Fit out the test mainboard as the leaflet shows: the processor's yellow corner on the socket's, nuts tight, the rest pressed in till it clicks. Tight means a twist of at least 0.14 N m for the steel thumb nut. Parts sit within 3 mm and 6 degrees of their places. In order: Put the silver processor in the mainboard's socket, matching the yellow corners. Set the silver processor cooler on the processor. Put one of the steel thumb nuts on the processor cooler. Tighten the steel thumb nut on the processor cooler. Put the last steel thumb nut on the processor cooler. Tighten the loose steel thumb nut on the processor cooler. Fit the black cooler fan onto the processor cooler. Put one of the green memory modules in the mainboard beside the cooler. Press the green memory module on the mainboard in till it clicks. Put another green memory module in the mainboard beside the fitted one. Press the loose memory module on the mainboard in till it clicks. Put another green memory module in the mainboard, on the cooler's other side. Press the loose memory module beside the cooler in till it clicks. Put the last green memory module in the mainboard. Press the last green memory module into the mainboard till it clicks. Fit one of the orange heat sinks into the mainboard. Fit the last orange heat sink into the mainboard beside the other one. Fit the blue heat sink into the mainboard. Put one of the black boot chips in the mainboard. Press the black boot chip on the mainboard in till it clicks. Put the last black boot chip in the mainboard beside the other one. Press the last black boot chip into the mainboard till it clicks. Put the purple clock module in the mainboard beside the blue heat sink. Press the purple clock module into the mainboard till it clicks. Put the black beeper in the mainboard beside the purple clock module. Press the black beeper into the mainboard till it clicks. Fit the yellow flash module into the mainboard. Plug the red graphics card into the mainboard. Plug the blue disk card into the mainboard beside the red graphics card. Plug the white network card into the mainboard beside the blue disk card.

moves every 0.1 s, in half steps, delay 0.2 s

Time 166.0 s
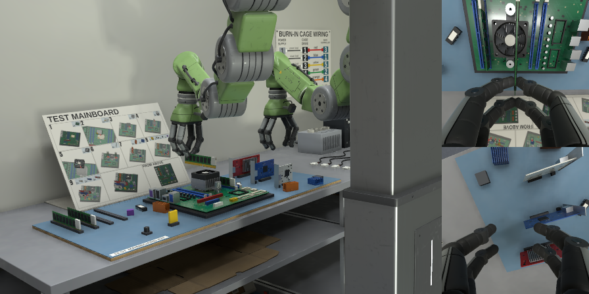C509 R546570676500600500412500452056t519464646i518536647m482536647r482464647e578532610 L475567640491600501429494430000t518506646i518493646m482495645r482505645e503522565

L546538530
L527560518500500500500
L511560505
L501544501
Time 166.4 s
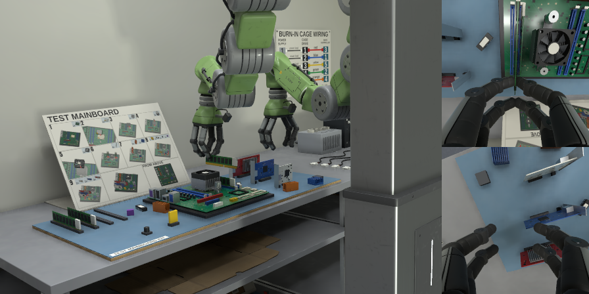C509 R546570676500600500412500452056t519464646i518536647m482536647r482464647e578532610 L488573649490600500429493430000t518506646i518493646m482495645r482505645e509517573

L498528496
L498514496
L498504496
hold
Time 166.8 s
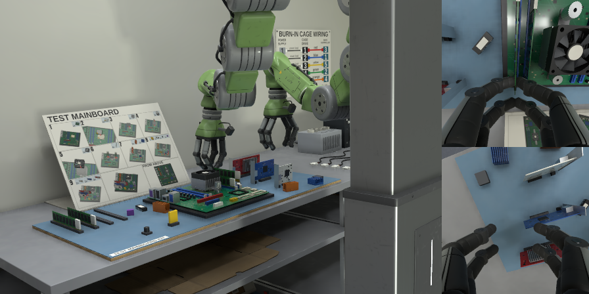C509 R546570676500600500412500452056t519464646i518536647m482536647r482464647e578532610 L489581650490599500429493430000t518506646i518493646m482495645r482505645e510517574

hold
hold
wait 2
L497498494
hold
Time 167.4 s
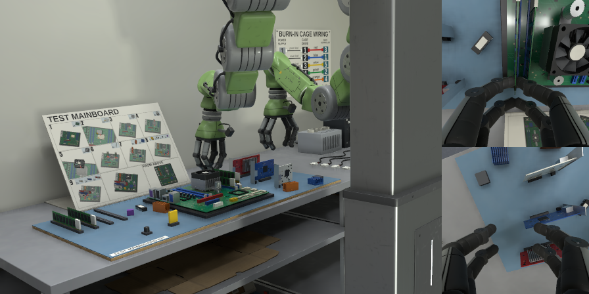C509 R546570676500600500412500452056t519464646i518536647m482536647r482464647e578532610 L489582650490599501429493430000t518506646i518493646m482495645r482505645e510517574

hold
hold
L500498494501500499500
L500500494
L500502494
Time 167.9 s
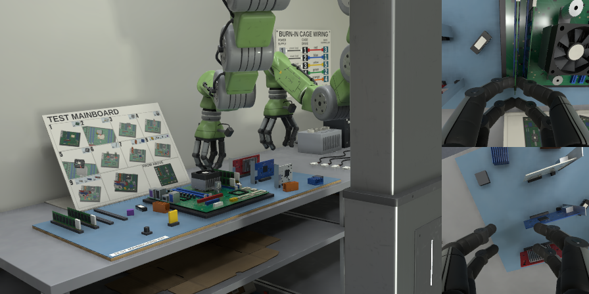C509 R546570676500600500412500452056t519464646i518536647m482536647r482464647e578532610 L489582650490599501429493430000t518506646i518493646m482495645r482505645e510518573

L501504496
L501506496
L501508496
L500506497
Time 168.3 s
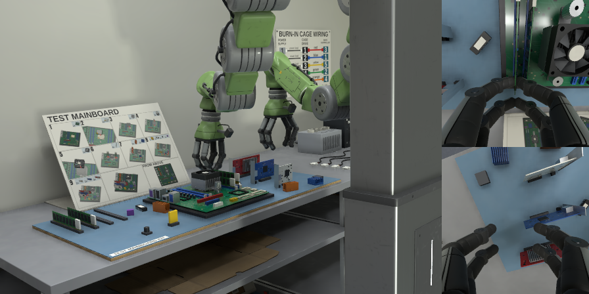C509 R546570676500600500412500452056t519464646i518536647m482536647r482464647e578532610 L489582650491600501429494430000t518506646i518493646m482495645r482505645e509518573

hold
L500500497
hold
hold
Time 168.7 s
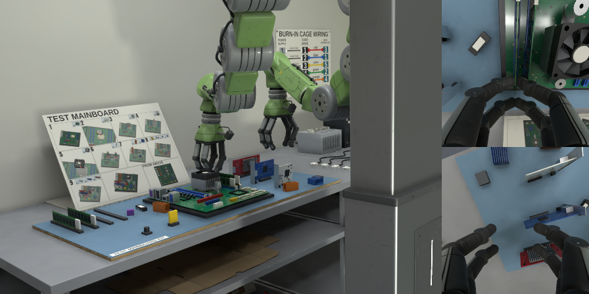C509 R546570676500600500412500452056t519464646i518536647m482536647r482464647e578532610 L489584650491600501429494430000t518506646i518493646m482495645r482505645e509518573

hold
Lt500492496i500513494m500512494r500488494
Lt501500500i500501500m500501500r500499500
Lt500501500i500499500m500499500r500501500
Lt500501500i500498500m500499500r500501500
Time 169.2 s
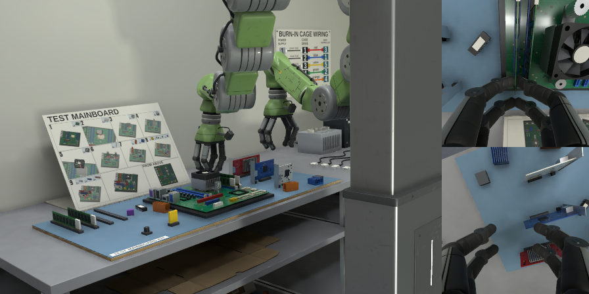C509 R546570676500600500412500452056t519464646i518536647m482536647r482464647e578532610 L489584650491600501429494430000t518507646i518492646m482495645r482505645e509518573

Lt500502499i500498499m500498499r500502499
Li500498499
Lt500503500m500498500r500502500
hold
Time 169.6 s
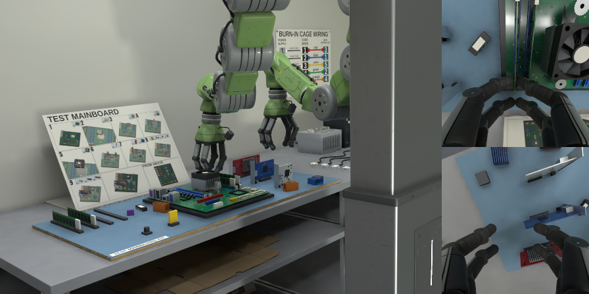C509 R546570676500600500412500452056t519464646i518536647m482536647r482464647e578532610 L489584650491600501429494430003t518509645i518490646m482492645r482508645e509518573

L498496496
L498492496
L500488494500502500500t499503501
L501484496501506499500
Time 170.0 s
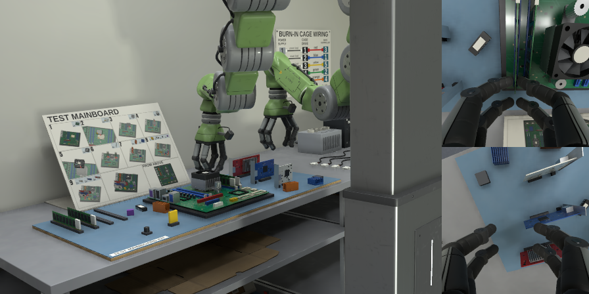C509 R546570676500600500412500452056t519464646i518536647m482536647r482464647e578532610 L489584650491600501429494430005t518510645i518489645m482491645r482509645e509518573

L507486493501518499500
L514488488501534499500m500498500r500502500
L520494485499554499500t501500500i500499501m500497501r500503501
L522494483497572497500
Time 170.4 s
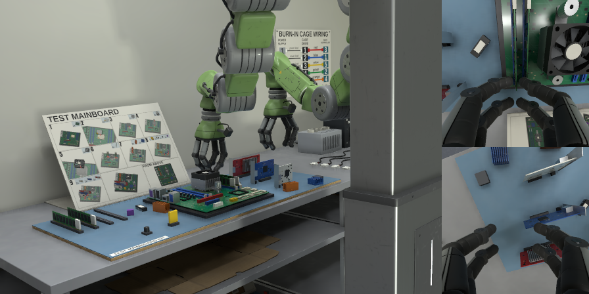C509 R546570676500600500412500452056t519464646i518536647m482536647r482464647e578532610 L490581649492600503423495436008t518512646i518488645m482491645r482509645e510519572

L522496483496582496500i500499501m500498501r500502501
L522498483496588496500
L524498484496588496500
L524498484496590496500
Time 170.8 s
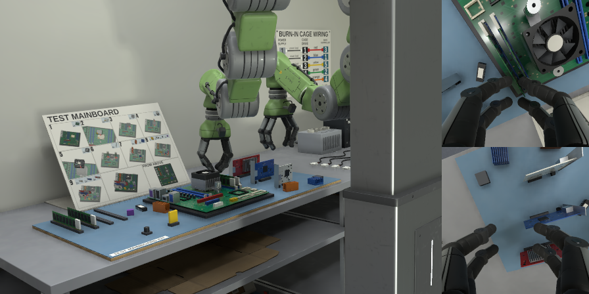C509 R546570676500600500412500452056t519464646i518536647m482536647r482464647e578532610 L494581646495600504402496483009t519512646i518487646m482488646r482512646e511523568

L524500484494586497500
L522500483496580499500m500499500
L521498484497566500500
L517498488497548500500
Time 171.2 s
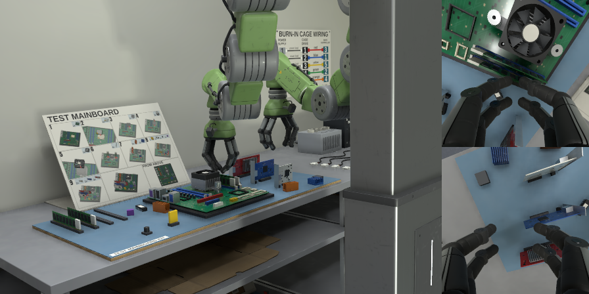C509 R546570676500600500412500452056t519464646i518536647m482536647r482464647e578532610 L499581644500600502410499544009t519512646i518487647m482488646r482512646e512524566

L513498490497532500500
L508498491497518500500
L506498494500508500500
hold
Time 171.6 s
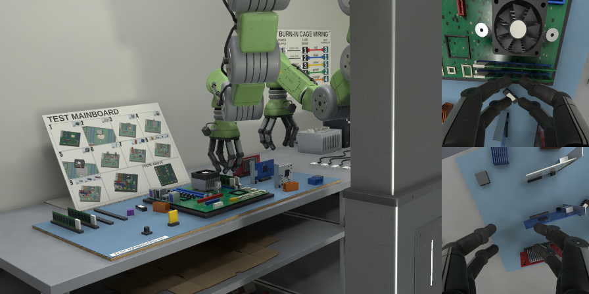C509 R546570676500600500412500452056t519464646i518536647m482536647r482464647e578532610 L502581642500600500428500570009t519512646i518487647m482487646r482512646e513524565

hold
L498498496500500500500
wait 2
L500500497t500496500i500505500m500504500r500496500
L500504497
L500508497i500505500m500504500r500495500
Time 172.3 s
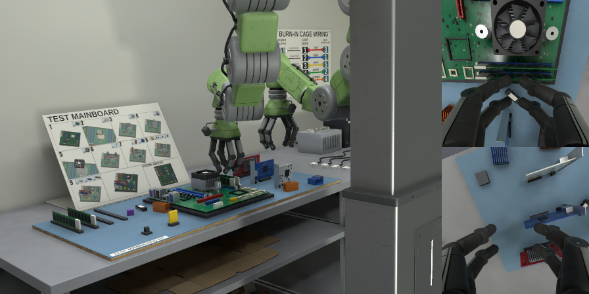C509 R546570676500600500412500452056t519464646i518536647m482536647r482464647e578532610 L503581641500600500430500571009t519512646i518487647m482487646r482512646e514525565

L501512496t500496500i500505500m500504500r500495500
L500516494i500504500m500504500r500495500
L498520493t500496500m500504500
L498526490t500497498i500505498m500506497r500494497
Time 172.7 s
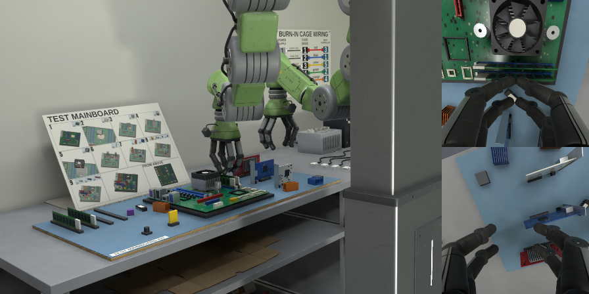C509 R546570676500600500412500452056t519464646i518536647m482536647r482464647e578532610 L503582641500600500430500571000t519508646i518493646m482491646r482507647e514525565

L498530490t500490495i500515493m500516492r500484492
Lt500484492i500524487m500524486r500475486
Lt500483492i500525487m500525486r500475485
hold
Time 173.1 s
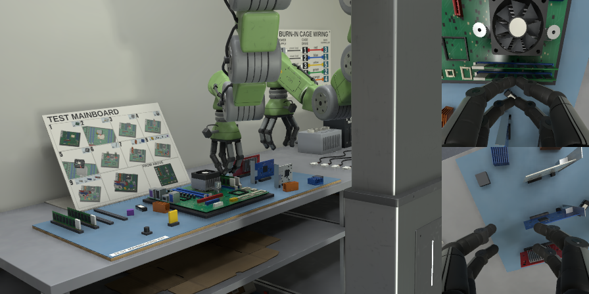C509 R547570675500600500412500452056t519464646i518536647m482536647r482464647e578532610 L503582642499600501430499571000t519506645i518494645m482494646r482505646e514525565

hold
L501512490i500524487m500524486
L501498493t500490496i500517492m500517491r500484491
L501486496t500501499i500501498m500503497r500499497
L498472493501496499500t500508501i500491501m500492500r500509500
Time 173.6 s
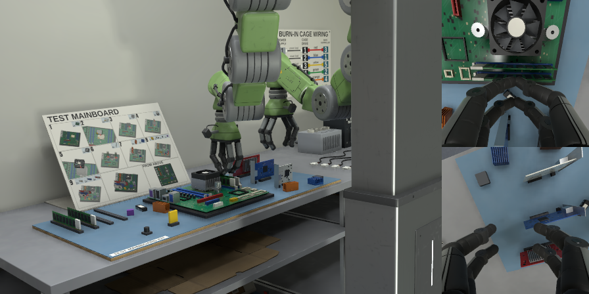C509 R547570676500600500412500452056t519464646i518536647m482536647r482464647e578532610 L503582642499600500430499571000t518505645i518495645m482494646r482504646e514525565

L486456486501492499500t500509501i500490501m500491501r500510501e493500496
L470452477500486500500e487502493
L441466463500480500500e476506485
L417486451499472499500e468510472
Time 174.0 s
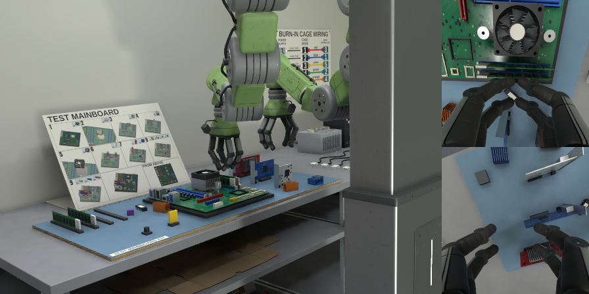C509 R546570676500600500412500452056t519464646i518536647m482536647r482464647e578532610 L502578641500600500428500569007t519512646i518489646m482489646r482510646e513525564

L400498440499466499500e463514467
L393498436500460500500e460514467
L391500434500456500500e460512470
L391498434499452501500
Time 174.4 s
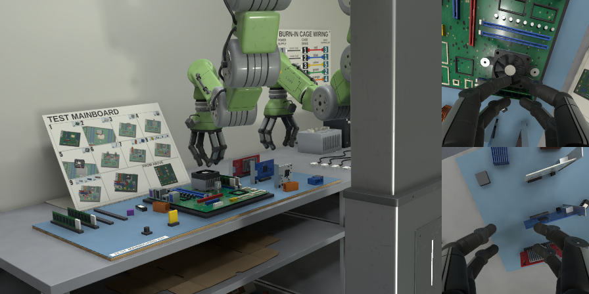C509 R546570676500600500412500452056t519464646i518536647m482536647r482464647e578532610 L486573632500600501416500555014t519515647i518485646m482485647r482515647e507527559

L393498433497450500500
L393498433499448501500
L391500434499448501500
L393500436500448500500
